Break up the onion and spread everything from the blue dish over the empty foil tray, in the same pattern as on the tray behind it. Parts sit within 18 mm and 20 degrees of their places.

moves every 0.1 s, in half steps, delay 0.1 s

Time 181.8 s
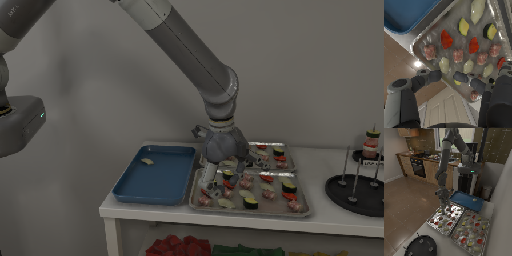C521 R521612432512599509579485559026t500474658i530622660m500523660r470624657e443474416

R445492556499572502500
R439494562499576502500i500504496
R442496561499576502500
R441498558499576502500
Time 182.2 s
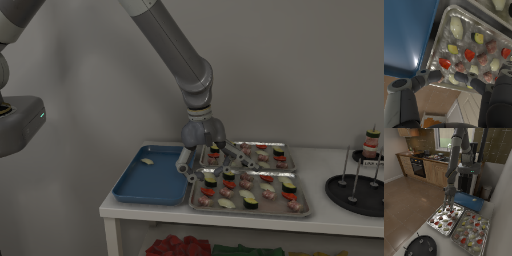C521 R508610445514599502599486507026t500474658i530622660m500523660r470625657e437465436

R441500558499576502500
R442500561499576502500
R443502559499576502500
R443502559499574502500
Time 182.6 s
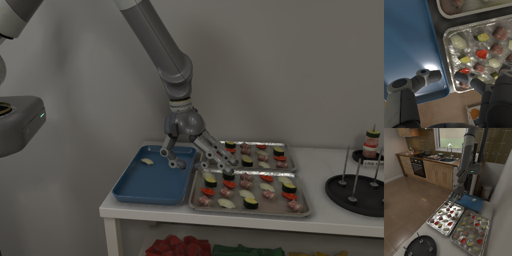C521 R495611458512599494586487450026t500474658i530622660m500523660r470625657e430462457

R440502560499576502500
R435504564499582502500e460502576
R432506569499586502500
R428508572500590500500
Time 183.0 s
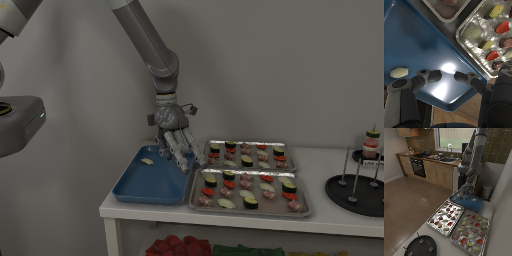C521 R481611472505599488540487409026t500474658i530622660m500523660r470625657e421462474

R427510574500594500500
R427512574502594501500
R431514571502590501500
R449512552500568500500
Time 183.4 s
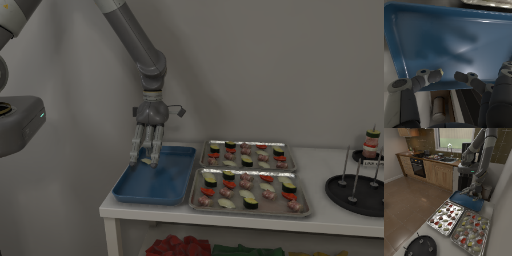C521 R465614488497599488470488405026t500474658i530622660m500523660r470625657e410465489

R469512530499540502500
R486508513501518503500
hold
hold
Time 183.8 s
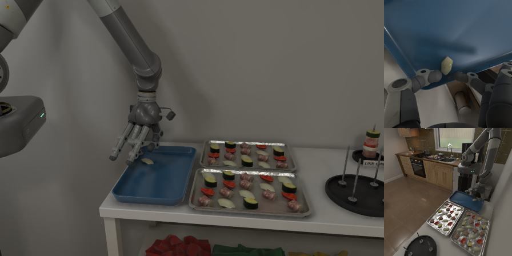C521 R461616492494599489453487413026t500474658i530622660m500523660r470625657e408467493

hold
R498514499501502498500t500496500m500504500
R496526495501504498500
R499528495
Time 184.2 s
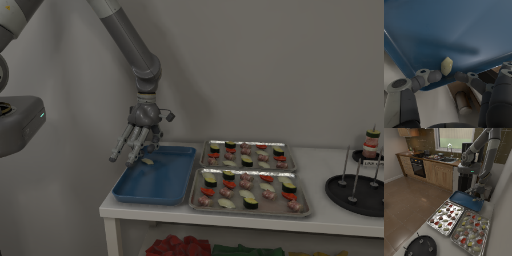C521 R460618492494599490451488413031t500472658i530622660m500526660r470625657e410468493

R501524498
R500520500
R498514499
R500506500
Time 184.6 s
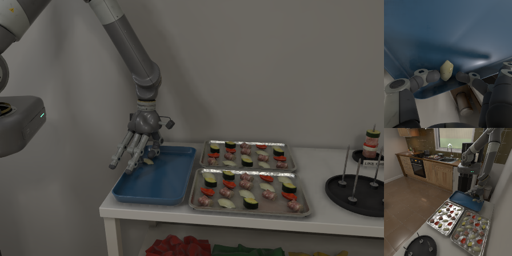C521 R461623492494599490451488413034t500470658i530622660m500527660r470625657e412471495

R500502500
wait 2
Rt500507500i500503497m500495500
hold
Rm500495500
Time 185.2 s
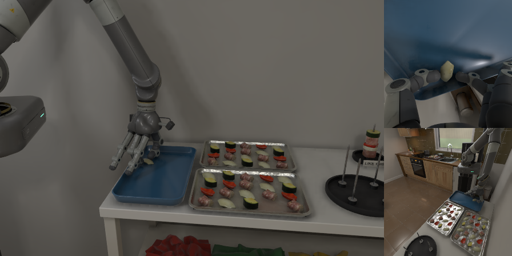C521 R461623492494599490451488413026t500475658i530621660m500524660r470625657e412471495

Rm500495500
Rt500502500m500495500
Rt500502500m500495500
Rt500499499i500503497m500499499
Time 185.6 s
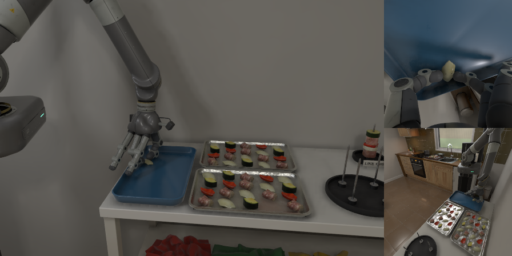C521 R461623492494599490451488413020t500477658i530621660m500520660r470625657e412471495

Rt500500498i500500499m500497498r500494505
Ri500498502r500493506
Rt500502499i500497503m500496499r500493506
Ri500498502r500492506
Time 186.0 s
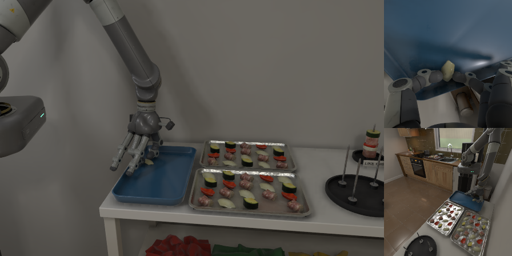C521 R461623492494599490451488413019t500477657i530617664m500519659r470619662e412471495

Ri500498502r500492506
Ri500498502r500492505
R500494500t500503499r500493504
R500484500i500499501r500495503
